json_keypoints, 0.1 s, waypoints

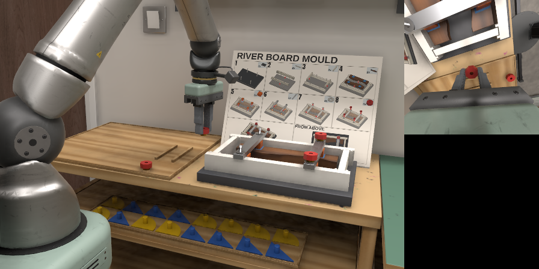R 552 -98 100, 0 1 -100, -97 24 0, 28. Base. Camera -430 -472 375, 90 35 -27, 36 -93 2
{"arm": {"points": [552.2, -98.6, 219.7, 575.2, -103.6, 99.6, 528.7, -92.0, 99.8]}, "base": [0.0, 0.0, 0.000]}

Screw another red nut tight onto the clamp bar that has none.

{"arm": {"points": [592.6, -161.6, 245.0, 602.7, -158.1, 125.1, 582.7, -164.9, 125.0]}, "base": [0.0, 0.2, 0.000]}
